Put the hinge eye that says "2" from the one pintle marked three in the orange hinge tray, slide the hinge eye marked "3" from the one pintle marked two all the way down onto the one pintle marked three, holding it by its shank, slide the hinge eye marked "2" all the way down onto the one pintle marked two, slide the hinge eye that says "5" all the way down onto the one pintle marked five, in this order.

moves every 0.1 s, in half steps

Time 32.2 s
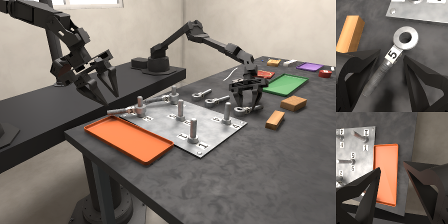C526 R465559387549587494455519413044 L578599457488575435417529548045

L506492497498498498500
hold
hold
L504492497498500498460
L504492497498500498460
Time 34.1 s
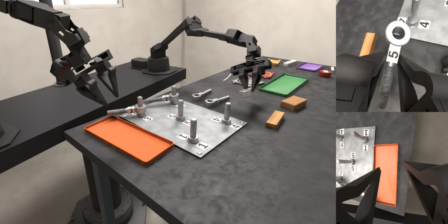C526 R465559387549587494455519413044 L578580457488575435416528547019

L461378484493498495500
L448384482497494496500
L436392482500490498500
L426402480502488500500
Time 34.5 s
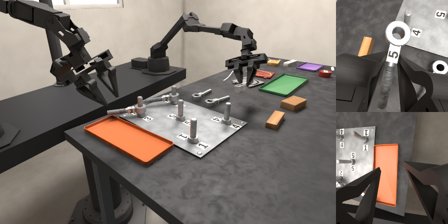C526 R465559387549587494455519413044 L572574456488577438414523545019

L411408478504486501500
L397412477509484503500
L374414474513482504500
L356414473515480504500
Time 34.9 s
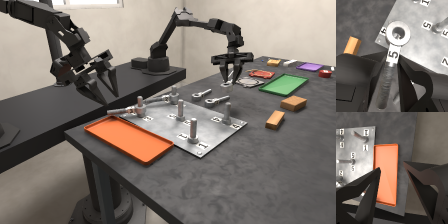C526 R465559387549587494455519413044 L555572453489584447408511537019

L341410470515478504500
L339410468515478504500
L343426471517476505500
L354442474519476505500
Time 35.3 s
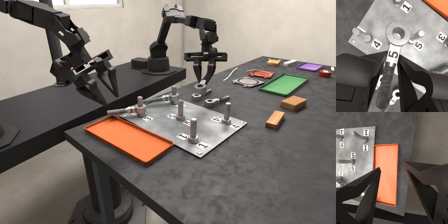C526 R465559387549587494455519413044 L529570450490592461403500525019

L379448478514478502500
L403458480512482500500
L437472486
L466470491498494498500
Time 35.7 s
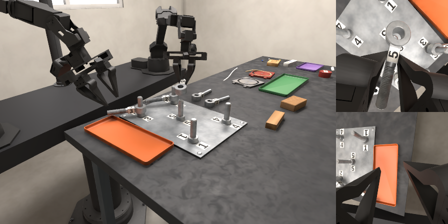C526 R465559387549587494455519413044 L513570448492595470401497516019

L488466492491496497500
L499466494
L501462494489498498500
hold
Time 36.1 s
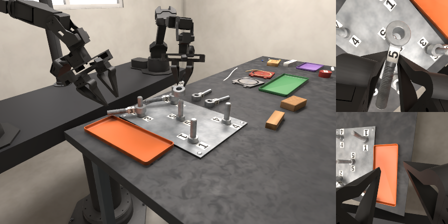C526 R465559387549587494455519413044 L513571448493595471401497515019

L499454494
hold
hold
hold
L507468495492496501500
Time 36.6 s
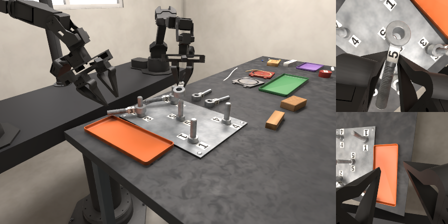C526 R465559387549587494455519413044 L513572448493595471401497515019

L513484496494492503500
L516490497495492505500
L516492497
L513484496492496501500
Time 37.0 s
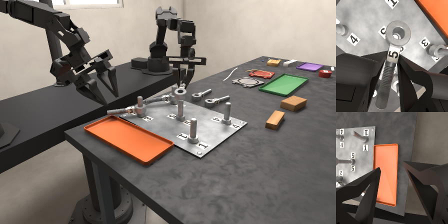C526 R465559387549587494455519413044 L514574448491595471401495512019

hold
L505466493489498498500
L503458495488500498500
L504458497
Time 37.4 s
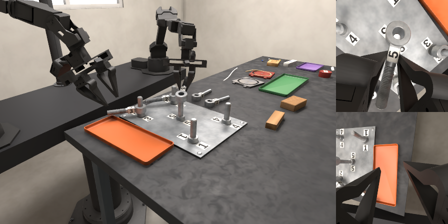C526 R465559387549587494455519413044 L514576448491595471401494511019

L504456497
L506452499485500496500
L508456501483498497500
L508462499476498500500
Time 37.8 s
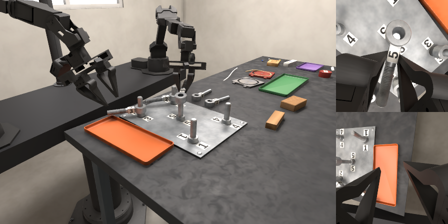C526 R465559387549587494455519413044 L514578448491595469401494511019

L510468496470498501500
L512460496472498501500
hold
hold
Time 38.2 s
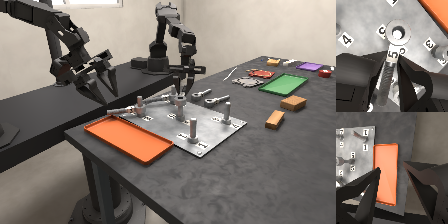C526 R465559387549587494455519413044 L514582449490592462401493511019

hold
L509464494490498500500
L507490495492498499500
L507512495
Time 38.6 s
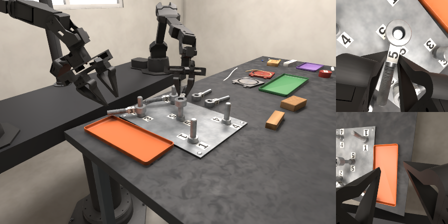C526 R465559387549587494455519413044 L514583449489591461401493511019

L509526494494500499500
L509536494
L509534494
L509516494
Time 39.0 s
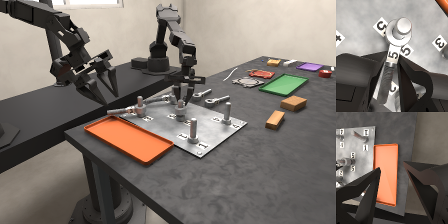C526 R465559387549587494455519413044 L514592449489591461401493511019

L509500494494498499525
hold
hold
L507482495
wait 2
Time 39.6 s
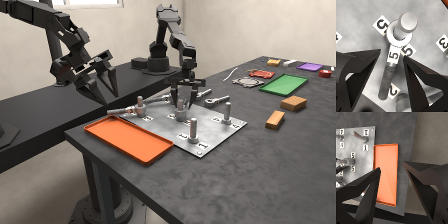C526 R465559387549587494455519413044 L515593448489591460401493511044

L507440491493500497500
R504476497 L506400489489500498500
L504362489
L502334489485500496500
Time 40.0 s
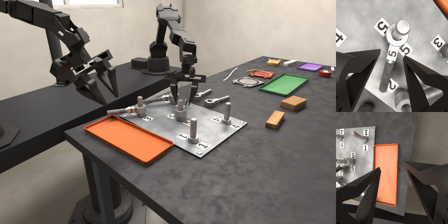C526 R465559387549587494455519413044 L514587449489592461401493511044

L497332509485502492500
L489348534486506488500
L483364570484510478500
L476384599483514470500
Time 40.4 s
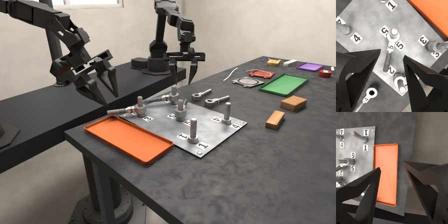C526 R465559387549587494455519413044 L514570456493591459401499514044

L474400610482516466500
L475414606482514466500
L480430586485512472500
L487444565488508480500
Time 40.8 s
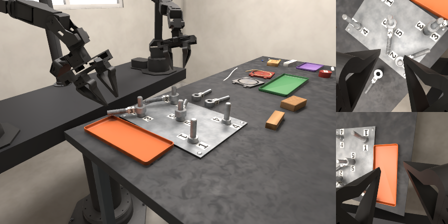C526 R465559387549587494455519413044 L511561470504589454403514520044

L490456540490506488500
hold
L495468507
hold
